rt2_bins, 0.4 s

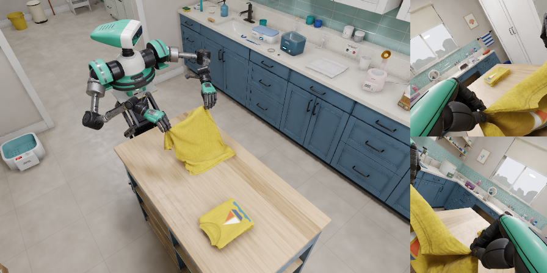R 626 -92 231, 37 28 -89, 83 34 45, 0, tips 15 46 123, 22 52 126, 4 49 126, -13 47 122, -28 49 109. L 625 165 237, 36 -30 -88, -84 31 -45, 0, tips 15 -43 125, 21 -55 127, 4 -49 126, -13 -47 122, -27 -49 109. Base. Camera 1639 -553 1200, -59 41 -69, 60 80 -5

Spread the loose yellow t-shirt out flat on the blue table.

0 85 128 93 126 134 136 255 128 128 128 128 128 128 128 128 128 128 128 128 128 128 128 86 128 93 130 134 120 255 128 128 128 128 128 128 128 128 128 128 128 128 128 128 128 128 128 128
